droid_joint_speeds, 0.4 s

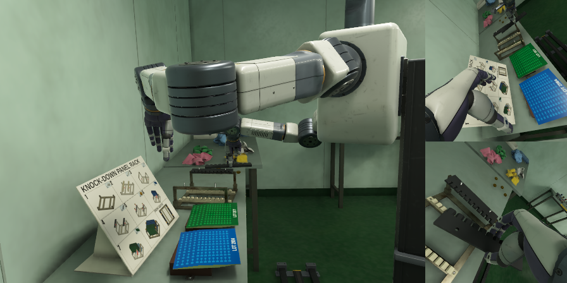R joints 41 25 -39 79 3 -96 81, 645 -296 997, 1 -2 -100, 55 -84 3, 37, tips 15 12 124, 24 63 126, 6 64 125, -10 43 56, -22 42 51. L joints 54 77 -51 116 95 -61 -17, 477 294 1174, 0 0 -100, -64 77 0, 96, tips 15 12 123, 21 -106 124, 4 -106 125, -13 -107 122, -28 -104 102. Torso joints 871. Base. Camera -112 904 1336, 57 -80 -16, -82 -57 -5

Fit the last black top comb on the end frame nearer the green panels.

[0.29, -0.70, -0.12, -0.73, -0.30, -0.11, 0.37, 0.77, 0.000, 0.000, 0.000, 0.000, 0.000, 0.000, 0.000, 0.000, 0.000, 0.000, 0.000, 0.000, 0.000, 0.000, 0.000, 0.00, 0.00, 0.00, 0.00, 0.00, 0.00, 0.00, 0.00, 0.000, 0.000, 0.000, 0.000, 0.000, 0.000, 0.000, 0.000, 0.000, 0.000, 0.000, 0.000, 0.000, 0.000, 0.000, 0.000, 0.000, 0.000, 0.000]
